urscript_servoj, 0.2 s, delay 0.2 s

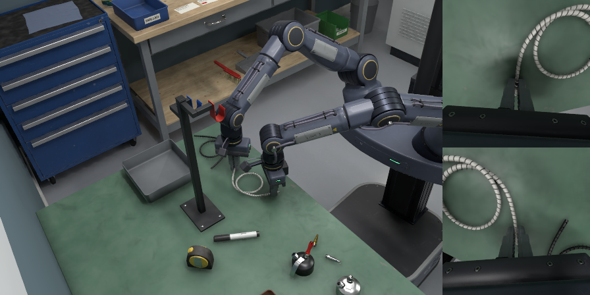R joints 8 49 0 69 -23 61 -31, 588 -299 862, 0 0 -100, 56 -83 0, 5. L joints -31 78 5 38 -22 76 10, 579 -126 862, 0 0 -100, -50 -87 0, 5. Torso joints 490. Camera 1243 522 1897, -44 -60 -67, -75 66 -9
servoj([0.1423, 0.8560, 0.0018, 1.2011, -0.4005, 1.0661, -0.5388]) # right
rq_move(243) # right
servoj([-0.5334, 1.3645, 0.0786, 0.6696, -0.3869, 1.3233, 0.1747]) # left
rq_move(243) # left
set_torso([0.490])

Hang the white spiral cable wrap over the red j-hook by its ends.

servoj([0.1203, 0.7814, -0.0009, 1.2424, -0.4181, 1.0742, -0.5467]) # right
rq_move(255) # right
servoj([-0.5540, 1.2795, 0.0632, 0.7448, -0.4121, 1.3096, 0.1668]) # left
rq_move(255) # left
